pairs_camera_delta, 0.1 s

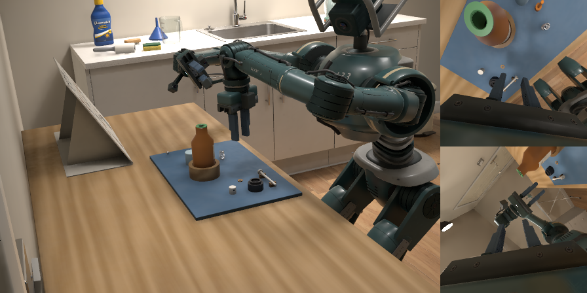R -45 -202 1540, 36 32 -88, 52 71 47, 37. L 53 -33 1414, 8 93 35, 65 -32 69, 33. Base. Camera 613, -6 -93 -36

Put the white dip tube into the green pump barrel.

R: position x=+0 y=+0 z=+0 rotation rx=+0.1 ry=-0.1 rz=+0.0 | L: position x=+33 y=+36 z=+11 rotation rx=+0.0 ry=+17.7 rz=+5.7 | base forward=+0 left=+0 turn_left=+0.0
